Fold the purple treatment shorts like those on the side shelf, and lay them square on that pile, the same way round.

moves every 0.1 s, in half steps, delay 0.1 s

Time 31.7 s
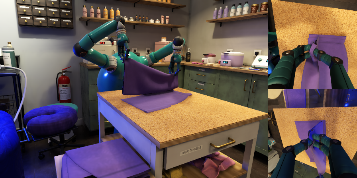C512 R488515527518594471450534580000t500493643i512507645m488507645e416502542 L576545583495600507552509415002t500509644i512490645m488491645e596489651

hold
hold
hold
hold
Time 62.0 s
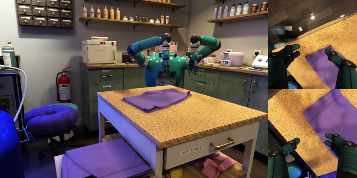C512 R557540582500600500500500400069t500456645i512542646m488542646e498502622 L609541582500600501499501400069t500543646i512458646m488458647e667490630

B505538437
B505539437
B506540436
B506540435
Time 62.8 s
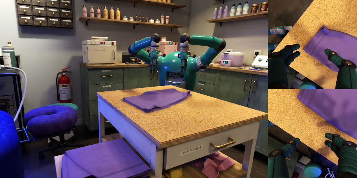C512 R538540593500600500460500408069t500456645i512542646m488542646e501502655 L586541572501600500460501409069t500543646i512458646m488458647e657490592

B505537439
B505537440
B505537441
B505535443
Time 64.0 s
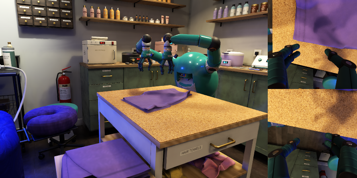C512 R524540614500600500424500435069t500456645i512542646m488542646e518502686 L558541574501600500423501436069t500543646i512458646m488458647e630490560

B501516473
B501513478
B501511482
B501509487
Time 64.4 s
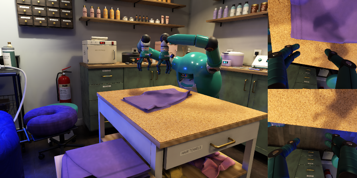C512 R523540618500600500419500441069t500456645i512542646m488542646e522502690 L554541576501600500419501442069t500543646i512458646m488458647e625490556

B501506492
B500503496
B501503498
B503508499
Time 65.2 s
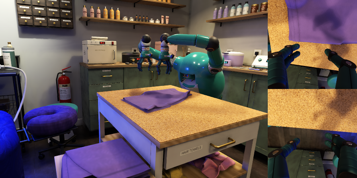C512 R524541614500600500418500443069t500456645i512542646m488542646e525502687 L554541571500600500418501443069t500543646i512458646m488458647e625490551

B501500500
B501502500
B501503500
B501504500
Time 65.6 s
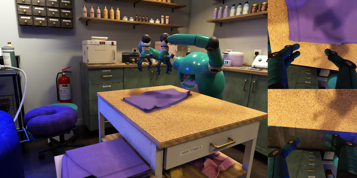C512 R524541614500600500418500443069t500456645i512542646m488542646e525502686 L554541571501600500418501443069t500543646i512458646m488458647e625490550

B502505499
B502506499
B502507499
B502507499
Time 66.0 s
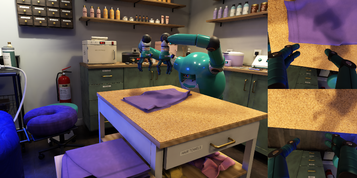C512 R525541612500600500418500443069t500456645i512542646m488542646e525502685 L554541569501600500418501443069t500543646i512458646m488458647e625490548

B502507499
B502508499
B503509499
B503510499
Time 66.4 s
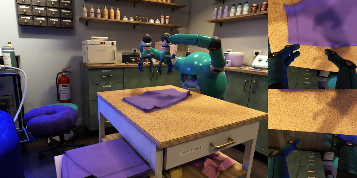C512 R526541609500600500418500443069t500456645i512542646m488542646e527502681 L555541565501600500417500444069t500543646i512458646m488458647e626490544

B503510499
B503510499
B503510499
B503510499
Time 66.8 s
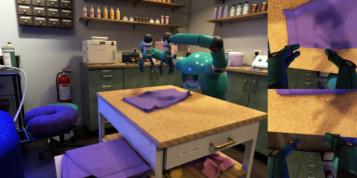C512 R527541605500600500418500443069t500456645i512542646m488542646e528502677 L557541561501600500417500444069t500543646i512458646m488458647e627490540

B503510498
B503510498
B503510499
B503510499
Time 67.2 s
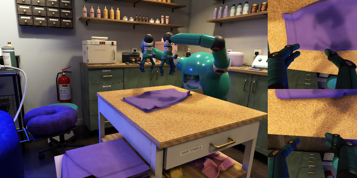C512 R528541601500600500417500444069t500456645i512542646m488542646e529502674 L557541558501600500417500444069t500543646i512458646m488458647e628490537

B503510499
B503510499
B503509499
B503509498
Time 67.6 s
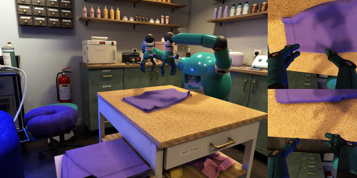C512 R529541597500600500417500444069t500456645i512542646m488542646e531502669 L558541553501600500417500445069t500543646i512458646m488458647e629490532

B502508499
B502507499
B502507499
B502506499
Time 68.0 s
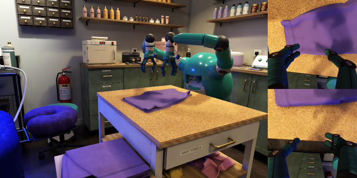C512 R530541595500600500417500444069t500456645i512542646m488542646e532502667 L559541551501600500417500445069t500543646i512458646m488458647e630490529

B502505499
B501504500
B501504500
B501503500
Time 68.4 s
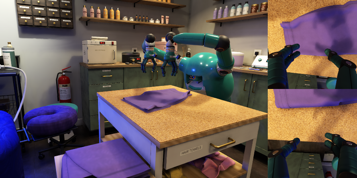C512 R530541593500600500417500444069t500456645i512542646m488542646e532502665 L559541549501600500416501445069t500543646i512458646m488458647e630490527

B501502499
hold
hold
hold
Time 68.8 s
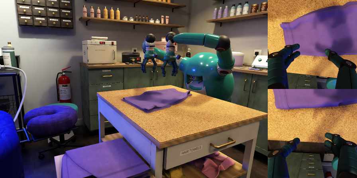C512 R530541592500600500417500445069t500456645i512542646m488542646e533502664 L559541548501600500416500445069t500543646i512458646m488458647e630490526

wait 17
B500503500
B500509499
B500517499
B499523499
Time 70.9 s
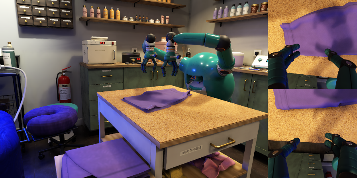C512 R531541591500600500417500445069t500456645i512542646m488542646e535502662 L560541547501600500416500445069t500543646i512458646m488458647e632490523

B499528498
B499531498
B499533498
B499534498
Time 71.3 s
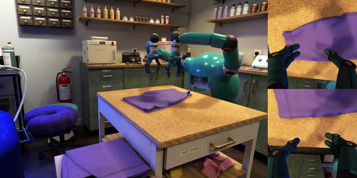C512 R538541581500600500416500445069t500456645i512542646m488542646e542502652 L567541537501600500416500446069t500543646i512458646m488458647e639490513

B499534497
B499532498
B500529498
B500525498
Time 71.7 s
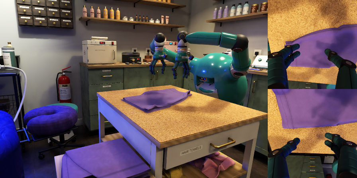C512 R546541570500600500416500446069t500456645i512542646m488542646e550502641 L575541525501600500416500446069t500543646i512458646m488458647e646490501

B500519499
B499513500
hold
hold
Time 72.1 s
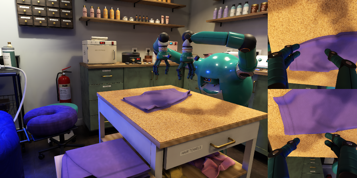C512 R550541564500600500416500446069t500456645i512542646m488542646e554502636 L579541519501600500416501447069t500543646i512458646m488458647e649490496

hold
hold
hold
hold
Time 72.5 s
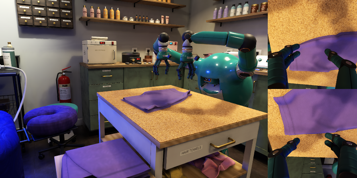C512 R550541564500600500416500446069t500456645i512542646m488542646e554502636 L578541520501600500416501447069t500543646i512458646m488458647e649490496

hold
R493504496 L501508513
R487508493 L504516526
R484510490 L505520536
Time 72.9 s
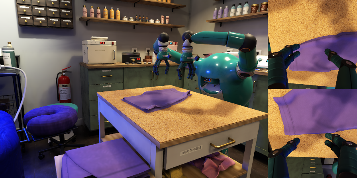C512 R549541563500600500416500446069t500456645i512542646m488542646e554503635 L579542522501600500416500447069t500543646i512458646m488458647e648490497

R480512489 L505522543
R477512486 L506526547
R475514485 L505528551
R475514485 L507530553
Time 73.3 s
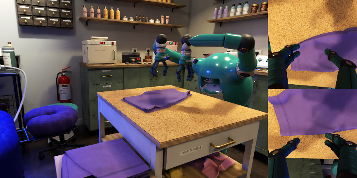C512 R545544561500600500416500446069t500456645i512542646m488542646e554504632 L580547531501600500416500446069t500543646i512458646m488458647e646490498

R473516485 L508532556
R474516483 L507532558
R472516482 L505532557501500502500
R470520480 L507538553
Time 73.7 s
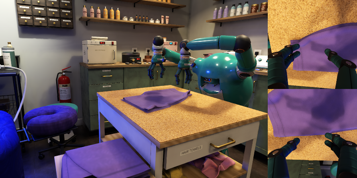C512 R539547557500600500416500446069t500456645i512542646m488542646e555506627 L581554543500600500416500446069t500543646i512458646m488458647e642491501

R469524477500502500500 L506544547e478504519
R469524475 L503544542
R469524475 L502542540
R471524478 L502544532
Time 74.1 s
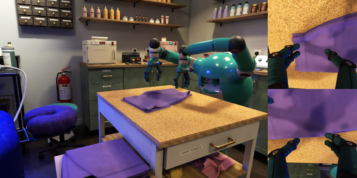C512 R532552552501600500415501447069t500456645i512542646m488542646e557509620 L582563553500600500416500446069t500543646i512458646m488458647e637493505

R475524479 L503542521
R478522482 L501538511
R481520485 L501534504
R488512491 L500522500
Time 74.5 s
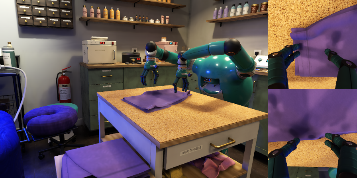C512 R527557548501600500415501447069t500456645i512542646m488542646e559512613 L582572558500600500416500446069t500543646i512458646m488458647e634496506

hold
R500500500
hold
L501500498
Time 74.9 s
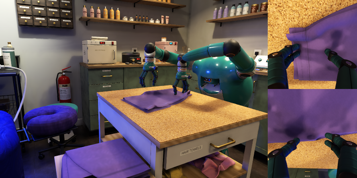C512 R526558547500600500415500447069t500456645i512542646m488542646e559512613 L582573558500600500416500446069t500543646i512457646m488458647e634497506

L504500491
L508502484
L511502480
L511502480i500500501
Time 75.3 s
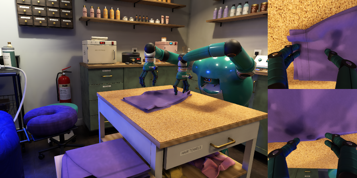C512 R526558547500600500415500447069t500456645i512542646m488542646e559512613 L584573555500600500416500446069t500543646i512457646m488458647e636497504

L511502480m500499500
L511502480
L511502480498500499500
L511502480i500499500
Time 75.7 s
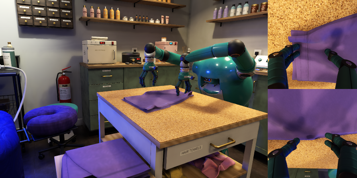C512 R526558547500600500415500447069t500456645i512542646m488542646e559512613 L586573552500600500416500446069t500543646i512458647m488457646e638497501

L511502480
L512502478
L511502480
L511502480m500501501
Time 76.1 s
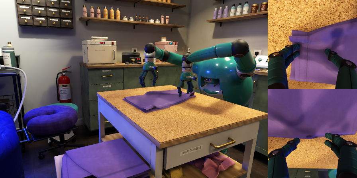C512 R526558547500600500415500447069t500456645i512542646m488542646e559512613 L589573547500600500416500446069t500543646i512458647m488456646e642497497

L511502480
L511502480
L511504480m500502500e515494491
L511502480i500498500
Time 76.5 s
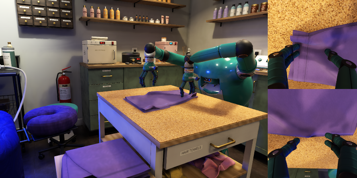C512 R526558547500600500415500447069t500456645i512542646m488542646e559512613 L591574543500600500416500446069t500543646i512458647m488456647e646497494

L507494483i500498500
L502488486i500498499
L497482489500500500500i500498499
L494480490i500500499
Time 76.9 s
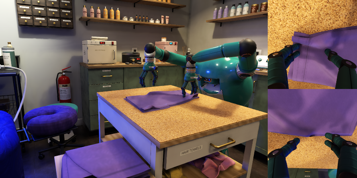C512 R526558547500600500415500447069t500456645i512542646m488542646e559512613 L592572540500600500416500446070t500543646i512457647m488457647e648496493

L496480491i500501501
L497480489i500501501
L497480489m500500499
L496482491
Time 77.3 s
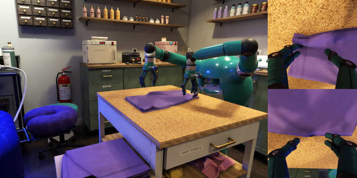C512 R526558547500600500415500447069t500456645i512542646m488542646e559512613 L592568538500600500416500446069t500543646i512457647m488458647e649495493

L498490493m500499500
L499496498
hold
hold
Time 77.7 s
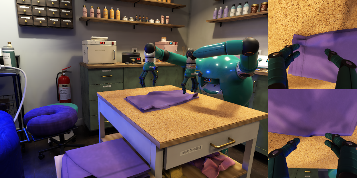C512 R526558547500600500415500447069t500456645i512542646m488542646e559512613 L591566536500600500416500446070t500543646i512457647m488457647e650494492

L501500498
L503502495
L506504491
L506504491
L503506495
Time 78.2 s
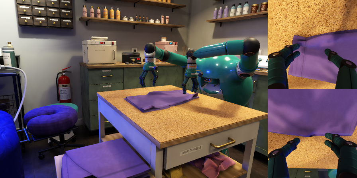C512 R526558547500600500415500447069t500456645i512542646m488542646e559512613 L592566535500600500416500446070t500543646i512457647m488457647e652495491

L503510497
L503510495
L502510494
L501510496
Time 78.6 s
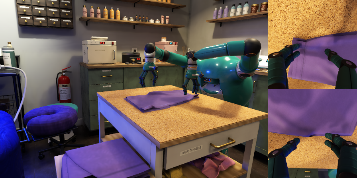C512 R526558547500600500415500447069t500456645i512542646m488542646e559512613 L593568534500600500416500446070t500543646i512457647m488457647e652496491

L503510497
L503510495
L503512497
L501512498
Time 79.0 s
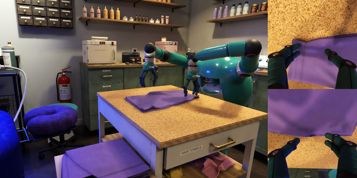C512 R526558547500600500415500447069t500456645i512542646m488542646e559512613 L593570533500600500416500446070t500543646i512457647m488457647e652497490

L501512498
L500510500
L500510500
L500512500
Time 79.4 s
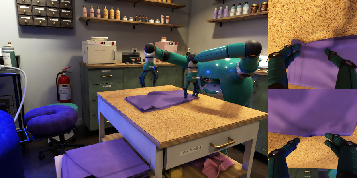C512 R526558547500600500415500447069t500456645i512542646m488542646e559512613 L593572533500600500416500446070t500543646i512457647m488457647e652498490

L501512498
L501510498
L500500500
Lm500501500
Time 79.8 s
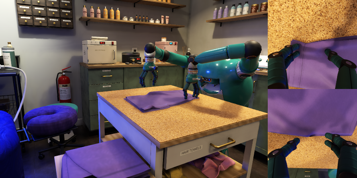C512 R526558547500600500415500447069t500456645i512542646m488542646e559512613 L593574533500600500416500446070t500543646i512457647m488457647e652498489

hold
Li500501499
hold
hold
R502502499500502500500 L497484497
